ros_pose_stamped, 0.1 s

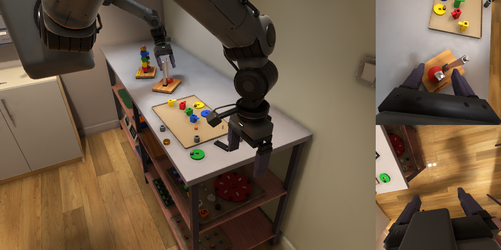R 346 -524 259, 0 0 -100, 0 -100 0, 94. L 518 442 120, 3 -54 -84, -100 -3 -1, 67. Base. Camera 26 -896 686, 34 75 -57, 90 -43 -3
right_pose: {position: {x: 0.3459, y: -0.5237, z: 0.2586}, orientation: {x: -1.000, y: 0.000, z: 0.000, w: 0.001}}
right_gripper: {position: 0.0940}
left_pose: {position: {x: 0.5177, y: 0.4422, z: 0.1203}, orientation: {x: 0.689, y: -0.667, z: 0.206, w: 0.194}}
left_gripper: {position: 0.0671}
base: {forward: 0.0000, left: 0.0000, turn_left: 0.000}

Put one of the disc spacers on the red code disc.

right_pose: {position: {x: 0.3458, y: -0.5237, z: 0.2586}, orientation: {x: -1.000, y: 0.000, z: 0.000, w: 0.000}}
left_pose: {position: {x: 0.5168, y: 0.4417, z: 0.1744}, orientation: {x: 0.688, y: -0.667, z: 0.205, w: 0.197}}
base: {forward: 0.0000, left: 0.0001, turn_left: 0.000}
